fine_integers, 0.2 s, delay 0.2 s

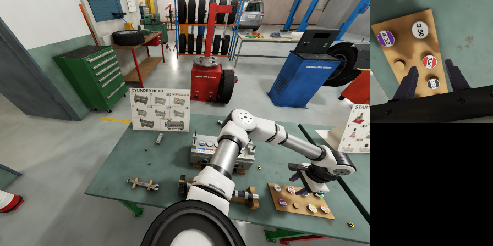R 533 -474 862, 0 1 -100, 100 0 0, 50. Base. Camera 251 12 1478, 71 10 -69, 14 -99 0
53335,-47383,86224,-22243,-22156,-123,5042,0,0,0

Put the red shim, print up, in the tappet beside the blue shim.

53061,-47295,84626,-25331,-18621,-93,4149,1,-6,-1
